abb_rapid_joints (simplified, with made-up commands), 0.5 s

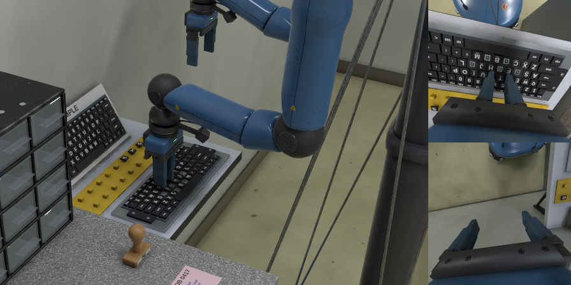R joints 6 14 97 0 -111 -6, 511 -260 146, 0 0 -100, 0 100 0, 94. L joints -9 -6 100 0 -94 9, 395 164 30, 0 0 -100, -1 100 0, 25. Torso joints 831. Base. Camera -233 1360 952, 33 -79 -52, -91 -42 5
T_ROB_R: MoveAbsJ [5.8,13.9,96.8,0.0,-110.8,-5.8], v10, fine, tool0;
T_ROB_R: g_MoveTo 94.0;
T_ROB_L: MoveAbsJ [-9.1,-5.9,99.6,0.2,-93.6,9.5], v10, fine, tool0;
T_ROB_L: g_MoveTo 24.8;
Set_torso [830.8];
Set_base [0.0,0.0,0.0];

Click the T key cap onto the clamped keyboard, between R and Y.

T_ROB_R: MoveAbsJ [5.8,14.0,96.7,0.0,-110.7,-5.8], v10, fine, tool0;
T_ROB_L: MoveAbsJ [-11.4,-5.4,98.2,0.3,-92.6,11.8], v30, fine, tool0;
Set_base [-0.1,0.0,0.0];
